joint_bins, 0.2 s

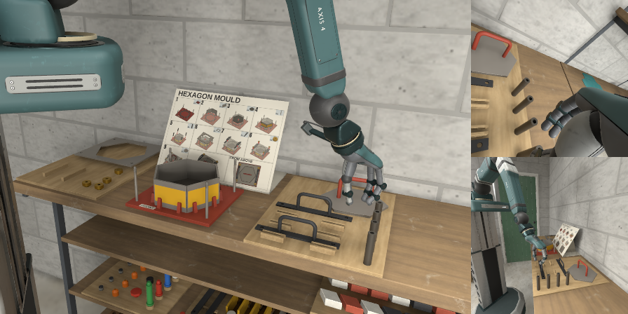R joints 3 66 96 -17 -4, 636 -23 162, -4 -4 -100, 100 0 -4, 29, tips 15 25 125, 21 69 125, 4 69 125. Torso joints 965. Base. Camera 89 -681 553, 34 87 -35, 94 -35 3

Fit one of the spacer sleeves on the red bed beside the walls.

135 139 114 128 138 75 128 128 128 128 128 128 128 128 128 128 128 128 128
